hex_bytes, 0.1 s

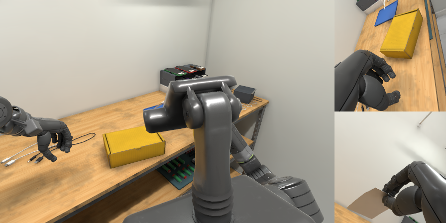R 25 369 824, -67 43 60, -32 -90 28, 0, tips 16 40 124, 25 49 125, 7 51 125, -10 43 56, -22 42 51. L -298 383 453, 2 100 5, -40 5 -92, 26, tips 15 -26 124, 21 -67 126, 4 -67 125, -12 -68 122, -27 -70 109. Base. Camera 1384, 1 47 88, 100 -3 0

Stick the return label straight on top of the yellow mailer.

9067DE7DA80675984EFFF8008008008008008008008008008008008008008008007A770A8307F08168DCBAF800800800800800800800800800800800800800800800800800800
